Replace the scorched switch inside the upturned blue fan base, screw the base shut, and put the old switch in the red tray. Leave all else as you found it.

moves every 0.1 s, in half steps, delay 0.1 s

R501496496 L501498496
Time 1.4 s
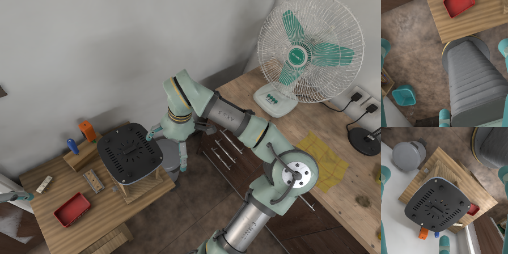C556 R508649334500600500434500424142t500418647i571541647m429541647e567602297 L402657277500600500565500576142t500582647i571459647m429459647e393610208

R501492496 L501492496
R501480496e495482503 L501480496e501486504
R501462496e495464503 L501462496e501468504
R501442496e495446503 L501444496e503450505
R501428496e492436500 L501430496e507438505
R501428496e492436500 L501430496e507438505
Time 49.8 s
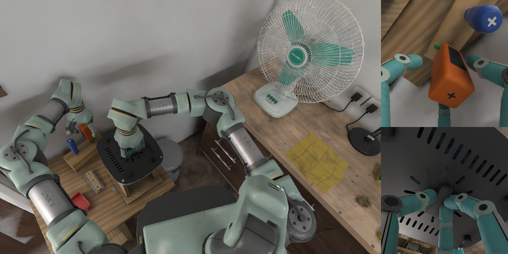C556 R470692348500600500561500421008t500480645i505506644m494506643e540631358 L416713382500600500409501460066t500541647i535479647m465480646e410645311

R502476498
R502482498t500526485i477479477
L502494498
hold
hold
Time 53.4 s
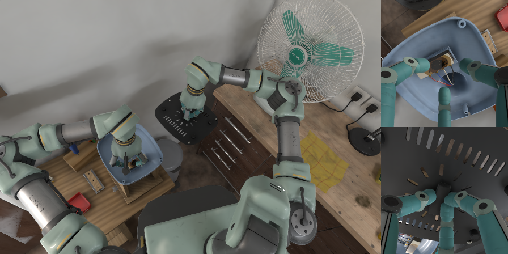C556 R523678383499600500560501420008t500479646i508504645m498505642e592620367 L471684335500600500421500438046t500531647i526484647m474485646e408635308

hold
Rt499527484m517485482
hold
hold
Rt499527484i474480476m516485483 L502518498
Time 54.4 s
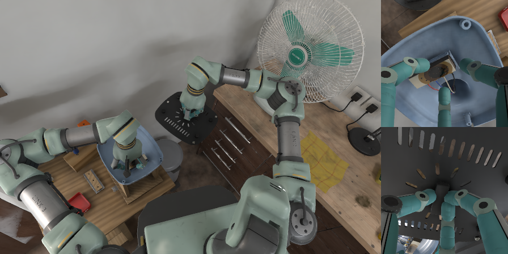C556 R523679383499600500560501420008t500479646i510503646m501505640e592620367 L471693335500600499421500438046t500531647i526484647m474485646e407640308

L502524498
Rt499527484i473481475
hold
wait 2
Lt500491500i492505500m507504500
Lt500497499i496503499m503502499
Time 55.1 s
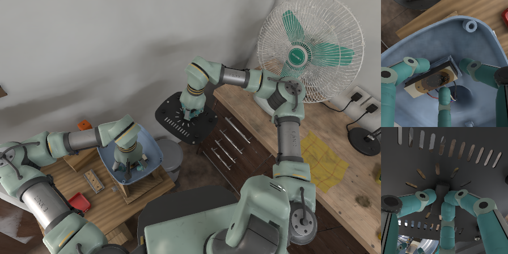C556 R523679383499600500560501420008t500479646i510503646m501505640e592620367 L471697336500600499421500438046t500531647i526484647m474485646e407643308

Lt500488496i485509494m514508495
Rt499527485i472482476 Lt500495500i495503500m504502500
Lt500497501i498501501
Lt500501501i498501500m502501500
Lt500490495i484509491m516509492
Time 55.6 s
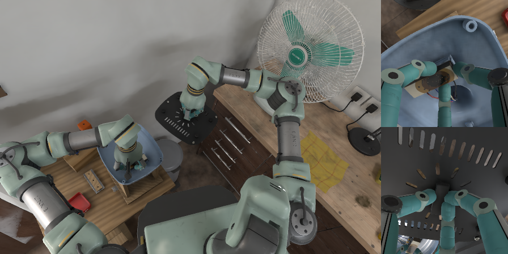C556 R523679383499600500560501420008t500479646i510503646m501505640e592620367 L471697336500600499421500438027t500522646i518490646m481489645e407643308

Lt500480489i474515482m527515483
L500496498t500478487i471516479m529516479
L500490498m528515480
L500480498t500480489i472514481
L502468498
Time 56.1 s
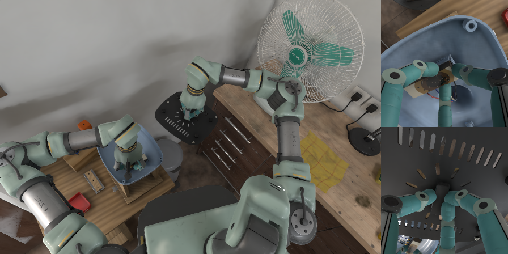C556 R523679383499600500560501420008t500479646i510503646m501505640e592620367 L471697336500600499421500438022t500519644i516492644m483491644e407643308

Rt499527485i471483476 L486454489500498500500i472514480
L456442475500496500500
L417444457500494500500
L381460440500492500500t500483491m529513481
L357480427500490500500
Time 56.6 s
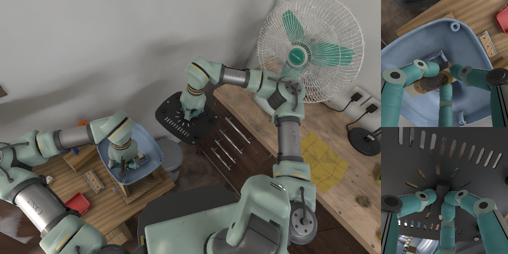C556 R523679384498600500560501420008t500479646i509503646m501505641e592620367 L466689333500600500422500437020t500517643i516493644m483492644e403638303

L346492421500490500500i471512481
L344498420500490500500
L346498421500490502500
Ri471484475 L346502421500490502500i471512480m529512480
L348506423500490502500
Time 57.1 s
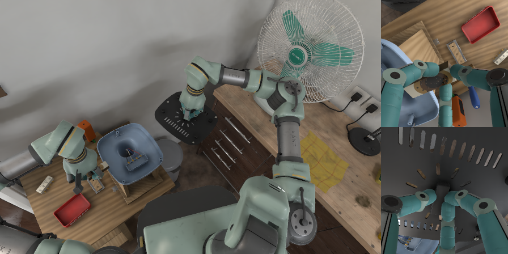C556 R522678383499600500560501420008t500479646i509503646m501505641e592620367 L437687319501600500426501432020t500517643i516493644m483492644e389637269

L359528427500490502500
L378564437500490502500
L410602452500490502500
L445634471500490502500
L474650485500492502500t500484491i470511480m530511480
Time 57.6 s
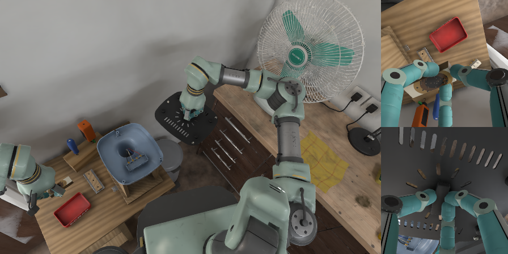C556 R523678383499600500560501420008t500480646i509504646m500506641e592620367 L411695306501600500431500427020t500517643i516493644m483492644e387639239

L493660493500492502500
L503662496500492500500
Ri470484475 L505662497502492500500e497532546
L505634497502492500500e498528540
L503586496
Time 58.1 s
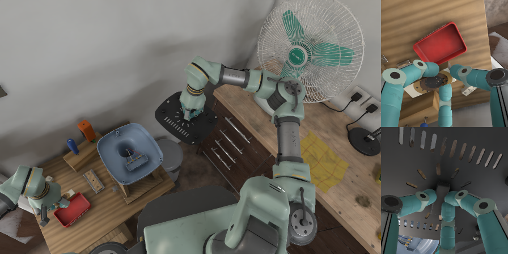C556 R523679383499600500560501420008t500480646i509504646m500506641e592620367 L407726304501600499435499424020t500517643i516492644m483492644e387645241

Lt500485492i470511479m531511479
hold
hold
hold
hold
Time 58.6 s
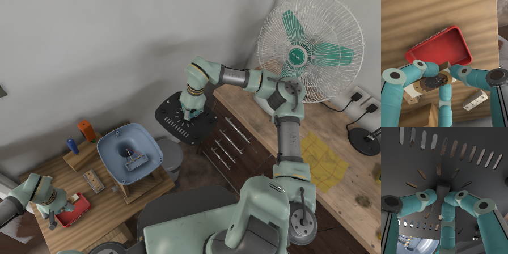C556 R523679383499600500560501420008t500480646i509504646m500506641e592620367 L407737304500600500437500422020t500517643i516492644m483491644e387647244

Rt500526485i470485475
Lt500486493i469511479
hold
hold
L502520500500502500500
L502544500i468511478m532511478
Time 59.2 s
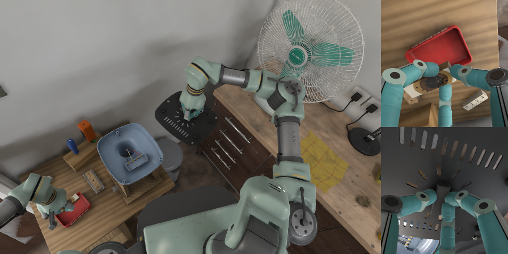C556 R523679383499600500560501420008t500480645i509504646m500506641e592620367 L407737304500600500437500422020t500517643i516492644m483491644e387647244

L500568500500504500500
L500576500
L498576498500504500500
Ri469485474 L500572498
L500560498
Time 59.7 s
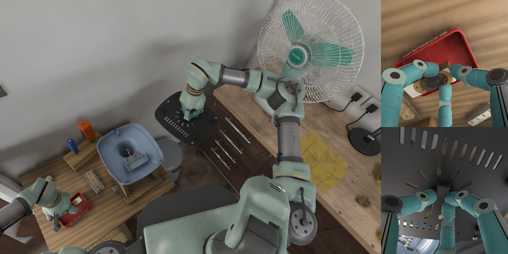C556 R523679383499600500560501420008t500480645i509504646m500506641e592620367 L407751304501600499435500424020t500517643i516492644m483491644e387652248

L502544498502502500500t500487493m532511477
L502526498
hold
L502502498t500488494i467510477
hold
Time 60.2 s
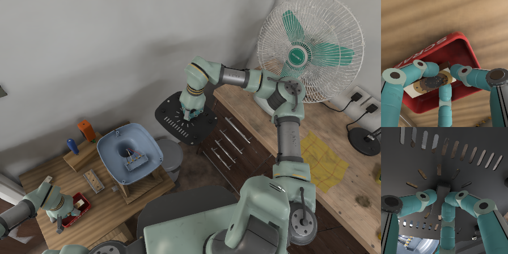C556 R523679383499600500560501420008t500480645i509504646m500506641e592620367 L407758304501600500435500424020t500517643i516492644m483491644e388656252

hold
Lt500494497i482507490m518507490
Lt500500499i499500500m501500500
Lt500501500i501499500m499499500
Lt500502500i502498500m498498500
Lt500503500i502499500m498499500
Rt500525486i469486474 Lm499499500
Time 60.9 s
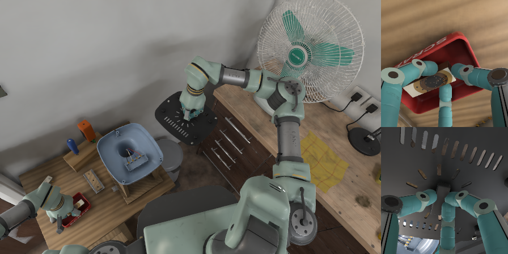C556 R523679383499600500560501420008t500480645i509504646m500506641e592620367 L407759304501600500435500424025t500519644i519491645m481490645e388656252

Lt500501500
Lt500501501i502498500m499499500
L502490498t500504502i503497501m498498501
L502476498t500505502i503497501m497498501
L502454498i503497501m498498501
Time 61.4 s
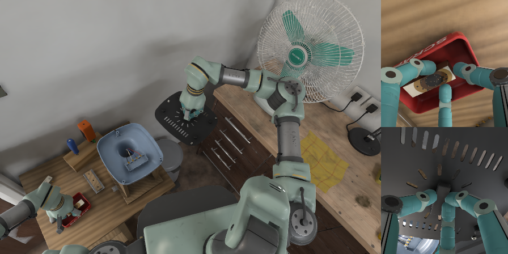C556 R523679383499600500560501420008t500480645i509505646m500506641e592620367 L407758304501600500435500424030t500522644i521490645m479489645e388656252

L502430500t500503501i502498501m498498501
L484424509500494500500
L454430528500486500500t500502501
L419452549500476500500
L393472567498472500500
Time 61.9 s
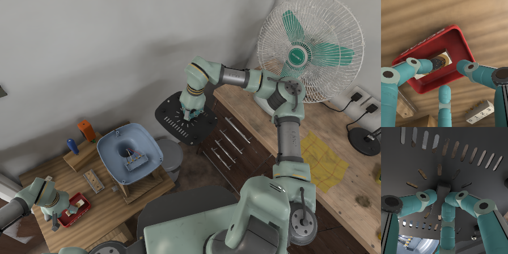C556 R523679383499600500560501420008t500480645i509505646m500506641e592620367 L404747306500600500436500423038t500527646i524487646m476487646e387651248

L379488578500470500500e502504562
L372496581500468500500
Ri468486473 L374500579500468502500
L379502576500470502500
L405504559502476502500
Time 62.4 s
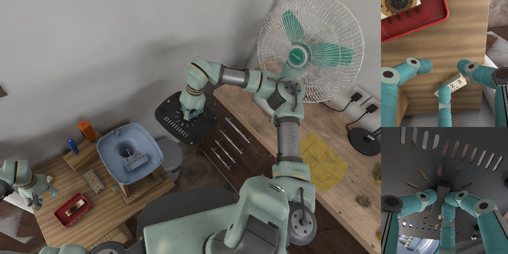C556 R522679383499600500560501420008t500480645i508505646m500506641e592620367 L381745320501600500453500412039t500528647i524487646m476487646e388652258

L440502537502484502500
hold
hold
hold
hold
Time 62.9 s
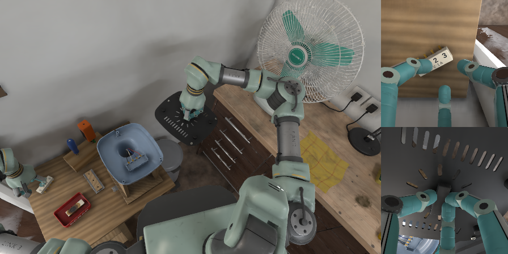C556 R523679383499600500560501420008t500480645i508505646m500506641e592620367 L369746327501600500463500407039t500528647i524487646m476487646e390655267

L504526499t500503500i503498500m497498500
L506554499500498500500
L507566497
L505560497
L505548497
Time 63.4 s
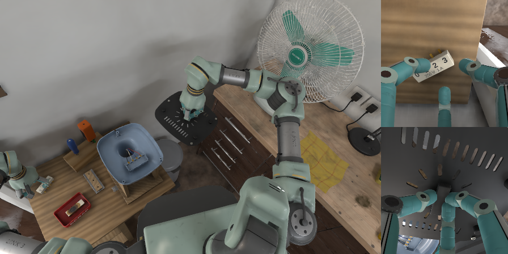C556 R523679383499600500560501420008t500480645i508505646m500506641e592620367 L369752327501600500464500407045t500530647i526485646m474485646e391658270

L505538497
L504524499
hold
hold
hold
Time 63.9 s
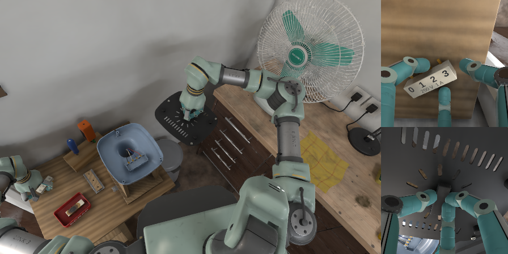C556 R523679383499600500560501420008t500480645i508505646m500506641e592620367 L369760327501600500464500407045t500531647i527485646m473485646e392663272

hold
Lt500496500i497502500m503502500
Lt500489500i490505500m509505500
Lt500493498i491505497m508505497
Ri467487472 Lt500498500i498501500m502501500
Lt500497500i497502500m503502500
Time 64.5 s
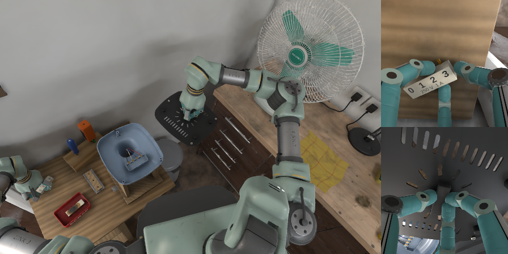C556 R523679383499600500560501420008t500480645i508505646m500506641e592620367 L369760327501600500464500407030t500523646i520488646m479488646e392663272

Lt500495499i495503499m505503499
Lt500484493i481511490m519510490
Lt500476487i471516480m529516480
Lt500478488m528515481
L502490498i472515481
L502484498
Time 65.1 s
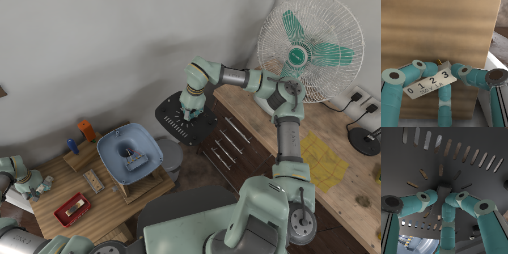C556 R523679383499600500560501420008t500481645i508505646m499507641e592620367 L369760327501600500464500407021t500517645i517491645m483491644e392663272

L502472498t500481490m526514483
L502456498500504500500i473514482
L500414498500528500500
L502372498500556500500
L502340498500578500500
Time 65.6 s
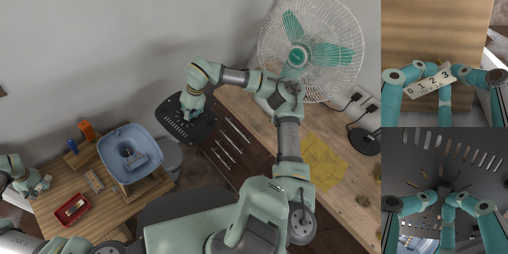C556 R523679383499600500560501420008t500481645i508505646m499507641e592620367 L369755327501600500462500408021t500517645i517491645m483491644e391660270

L503326496500590500500t500482490i474514483m526513484
L503322496500592500500
L502322498500594500500
Rt500523487m518483482 L504322499500596500500
L510324500500598500500e500430490
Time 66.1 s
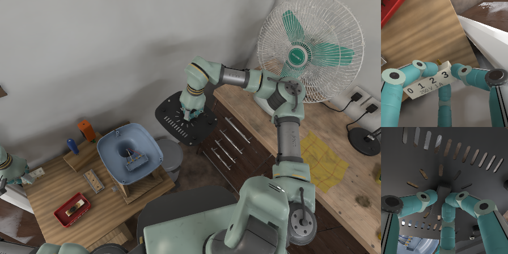C556 R523679383499600500560501420008t500481645i508505646m499507641e592620367 L369723327500600500418500443021t500517645i517491645m483491644e387645261

L528328501500604500500
Ri470482473 L550338504500610500500
L584362508500616500500
Rt500524487 L612392512500620500500
L641428518498616500500i474513483
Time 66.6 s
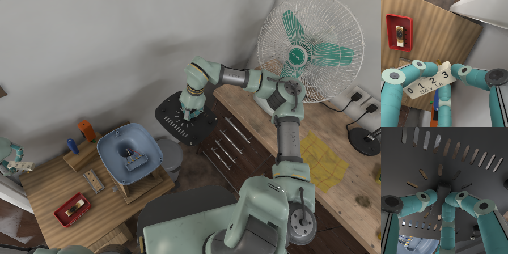C556 R523679383499600500560501420008t500481645i508505646m499507641e592620367 L373693328500600500400500501021t500517645i517491645m483491644e387632258

L657458519498612502500
L669478521500606500500
L675490520500602500500
L677496521500598498500
L677498521500598500500
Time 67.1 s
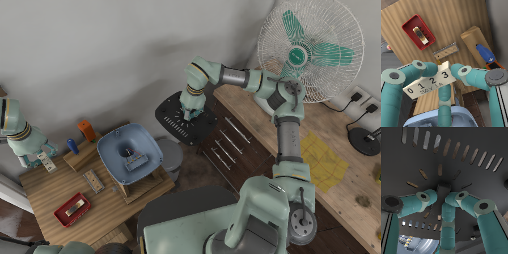C556 R523679383499600500560501420008t500481645i508505646m500507641e592620367 L404682333499600500434500575021t500517644i517491645m483491645e389627264

L676498518498598498500e532470598
L675498520500598498500e542470610
L676498518498596498500
Rt500523487i469483472 L677498521500596498500i473512483
L677498521500596498500
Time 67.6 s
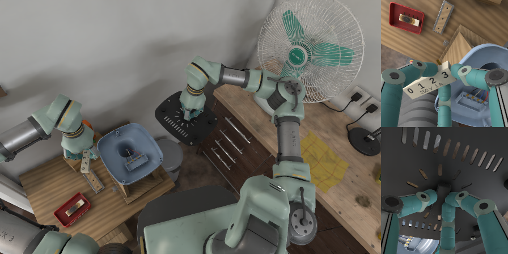C556 R523678383499600500560501420008t500481645i508505646m500507641e592620367 L438682337499600500494500600021t500517644i517491645m483491645e395622282

L675498520500598498500
L675500520500598500500
L668504519500596500500
L628522513500584498500
L578540505500566498500
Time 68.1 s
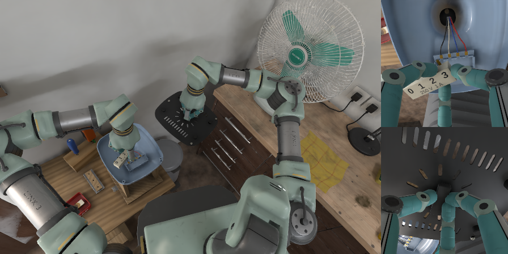C556 R523679383499600500560501420008t500481645i508505646m499507641e592620367 L472682342499600500557501582021t500517644i516490645m483491645e411617308

L535538501500542498500
hold
L500508498
hold
Rt500523488i468483471 Lt500483491m527512483
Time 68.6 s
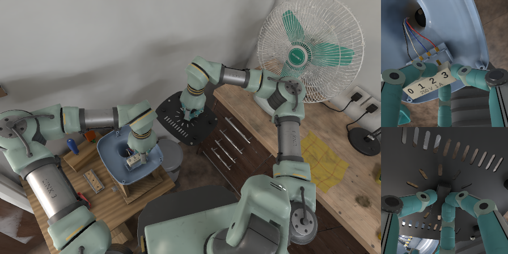C556 R523679383499600500560501420008t500481645i508505646m499507641e592620367 L482688343500600500579500561021t500517644i516490645m483491645e418620316

hold
hold
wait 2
L499498496
hold
hold
